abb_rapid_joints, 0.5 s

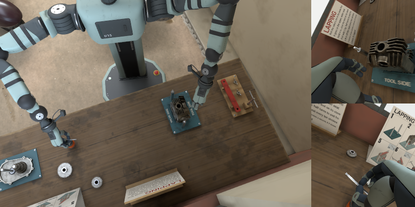R joints 106 66 55 102 27 4 -48, 538 -284 113, 0 37 -93, 100 -2 -1, 0, tips 15 31 91, 16 44 92, 6 36 57, -8 35 51. L joints 157 49 -9 123 11 -1 -69, 426 333 147, -7 8 -99, -89 44 10, 56, tips 13 -6 105, 20 -75 106, 5 -72 105, -8 -34 56. Torso joints 806. Base. Camera 802 117 1335, -31 2 -95, 12 99 -2
T_ROB_R: MoveAbsJ [105.7,66.3,54.5,102.0,26.8,4.5,-48.5], vmax, fine, tool0;
T_ROB_R: g_MoveTo 0.0;
T_ROB_R: Set_thumb [15.1,30.6,90.7];
T_ROB_R: Set_index [15.9,43.8,91.6];
T_ROB_R: Set_middle [5.6,36.4,56.6];
T_ROB_R: Set_ring [-8.2,34.7,50.6];
T_ROB_L: MoveAbsJ [157.5,48.9,-9.2,123.2,11.2,-0.6,-68.9], vmax, fine, tool0;
T_ROB_L: g_MoveTo 55.8;
T_ROB_L: Set_thumb [13.1,-5.5,104.6];
T_ROB_L: Set_index [19.7,-75.4,105.6];
T_ROB_L: Set_middle [5.0,-72.4,105.3];
T_ROB_L: Set_ring [-8.2,-34.1,55.7];
Set_torso [805.6];
Set_base [0.0,0.0,0.0];

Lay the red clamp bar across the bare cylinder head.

T_ROB_R: Set_thumb [15.1,32.3,90.0];
T_ROB_R: Set_index [16.6,41.6,90.4];
T_ROB_R: Set_middle [5.6,36.4,57.1];
T_ROB_R: Set_ring [-8.2,34.8,50.6];
T_ROB_L: MoveAbsJ [158.2,50.4,-11.5,126.1,16.6,12.9,-51.9], vmax, fine, tool0;
T_ROB_L: g_MoveTo 45.9;
T_ROB_L: Set_thumb [13.1,-9.9,104.6];
T_ROB_L: Set_index [19.7,-70.7,105.5];
T_ROB_L: Set_middle [5.0,-67.9,105.3];
T_ROB_L: Set_ring [-8.2,-34.1,55.0];
Set_base [0.0,-0.1,0.0];
